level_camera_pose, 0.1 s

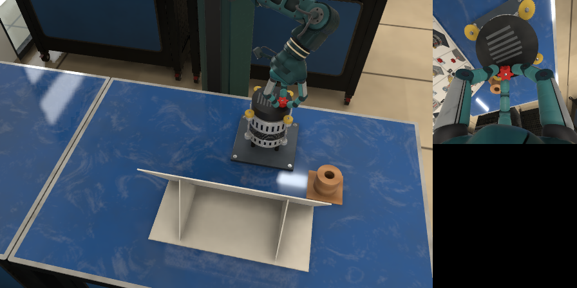R 173 768 770, 1 100 0, 92 -1 40, 27, tips 0 -22 152, 20 12 152, -17 10 151. Base. Camera 981, -1 78 63, 100 1 0
R543692442501600500592499540027t500500500i500500500m500500500 B500500500

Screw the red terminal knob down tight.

R543692443500600500582500558026t500501500i499499500
